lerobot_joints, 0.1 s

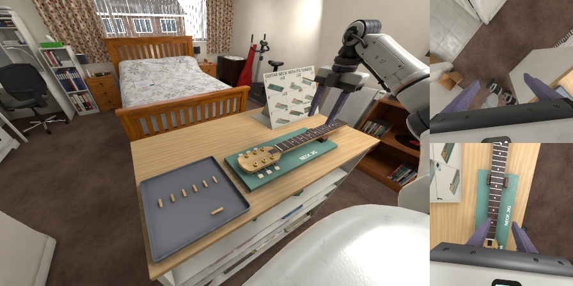R joints 96 82 -68 64 -102 115 74, 356 -663 188, 0 0 -100, -100 8 0, 60. L joints 122 59 -104 99 -72 101 -92, 439 322 202, 0 0 -100, 74 -68 0, 128. Torso joints 364. Base. Camera 142 -46 466, 66 -42 -62, -54 -84 0
{"right_j1.pos": 96.3, "right_j2.pos": 82.4, "right_j3.pos": -68.4, "right_j4.pos": 63.9, "right_j5.pos": -102.2, "right_j6.pos": 115.2, "right_j7.pos": 73.7, "right_grip.pos": 47, "left_j1.pos": 121.6, "left_j2.pos": 58.7, "left_j3.pos": -103.7, "left_j4.pos": 99.0, "left_j5.pos": -71.7, "left_j6.pos": 101.0, "left_j7.pos": -92.5, "left_grip.pos": 100, "t1.pos": 364.4, "forward.pos": 0.0, "left.pos": 0.0, "turn_left.pos": 0.0}

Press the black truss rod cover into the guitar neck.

{"done": true}
